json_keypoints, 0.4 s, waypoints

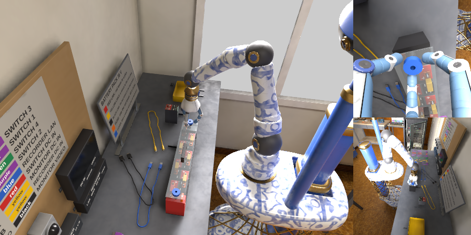R 384 -214 151, -1 0 -100, -72 69 1, 37, tips 0 -26 146, 23 13 146, -23 13 147. Base. Camera 304 771 1075, 11 -73 -67, -99 -16 2
{"arm": {"points": [385.8, -214.3, 271.5, 404.8, -233.8, 151.2, 363.9, -194.6, 151.7], "thumb": [0.0, -26.1, 146.4], "index": [23.3, 13.1, 146.4], "middle": [-22.7, 12.9, 146.7]}, "base": [0.0, 0.0, 0.000]}

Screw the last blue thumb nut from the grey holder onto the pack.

{"arm": {"points": [385.8, -214.4, 271.2, 399.6, -231.5, 151.0, 369.1, -196.9, 151.5], "thumb": [0.0, -22.1, 146.4], "index": [19.3, 11.1, 146.4], "middle": [-16.5, 9.6, 146.8]}}
